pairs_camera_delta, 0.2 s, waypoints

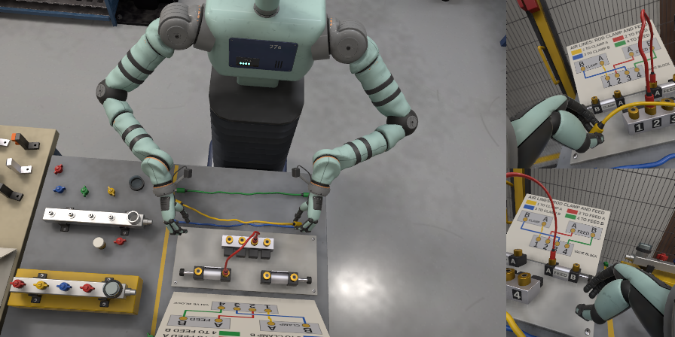R -204 170 1221, 47 60 65, -24 79 -56, 21, tips 13 23 104, 18 56 106, 3 56 105. L 134 167 1231, -51 57 64, -24 -81 53, 10, tips 13 -27 104, 18 -50 105, 3 -50 105. Base. Camera 2120, 6 -41 -91

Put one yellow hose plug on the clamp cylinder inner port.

R: position x=+0 y=+0 z=+0 grip=-1 thumb thumb_x=+0 thumb_y=+0 thumb_z=+0 index index_x=+0 index_y=+0 index_z=+0 middle middle_x=+0 middle_y=+0 middle_z=+0 | L: position x=-12 y=+18 z=-14 rotation rx=-2.4 ry=-8.9 rz=+0.6 grip=-10 thumb thumb_x=+3 thumb_y=-21 thumb_z=-9 index index_x=-1 index_y=+13 index_z=-5 middle middle_x=+0 middle_y=+7 middle_z=-3 | base forward=+0 left=+0 turn_left=+0.0
